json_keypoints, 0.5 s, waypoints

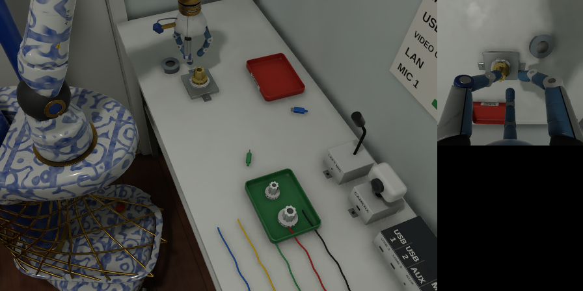R 356 297 106, -1 0 -100, 8 100 0, 33, tips 0 -26 145, 21 12 144, -21 12 145. Base. Camera 471 -611 888, -2 60 -80, 100 6 2
{"arm": {"points": [357.0, 296.9, 225.5, 354.1, 270.6, 105.5, 358.6, 323.5, 105.5], "thumb": [0.0, -25.8, 145.0], "index": [20.6, 12.0, 144.4], "middle": [-20.7, 12.1, 144.5]}, "base": [0.0, 0.0, 0.000]}

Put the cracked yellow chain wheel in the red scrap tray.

{"arm": {"points": [379.0, 280.8, 184.7, 376.3, 251.8, 64.8, 381.2, 309.0, 64.6], "thumb": [0.0, -26.8, 146.8], "index": [23.4, 13.7, 146.7], "middle": [-23.3, 13.6, 146.9]}, "base": [-0.5, 0.4, 0.000]}
